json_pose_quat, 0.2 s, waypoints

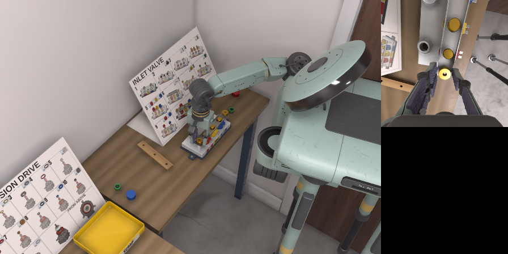R 517 -101 852, 0 -1 -100, -100 8 0, 32. Base. Camera 175 968 2178, 22 -63 -75, -94 -35 2
{"arm": {"position": [0.517, -0.101, 0.852], "rotation": [0.002, 0.678, -0.735, 0.002], "gripper": 0.032}, "base": [0.000, 0.000, 0.000]}

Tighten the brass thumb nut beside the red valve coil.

{"arm": {"position": [0.516, -0.101, 0.852], "gripper": 0.027}}
